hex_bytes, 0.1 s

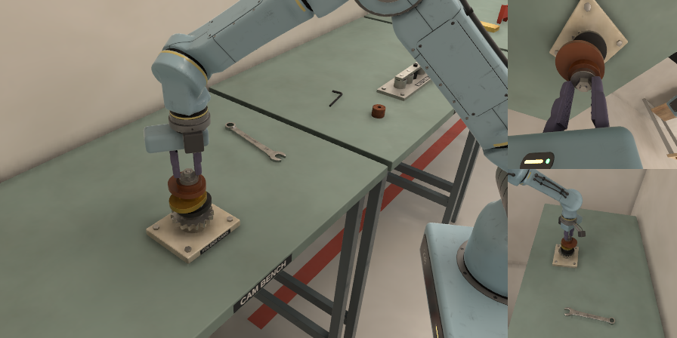R -107 491 700, 1 100 1, 97 -1 23, 26. Camera 639, 0 58 82, 100 0 0

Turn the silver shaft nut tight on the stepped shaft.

8067FB80380280A7C0FFF
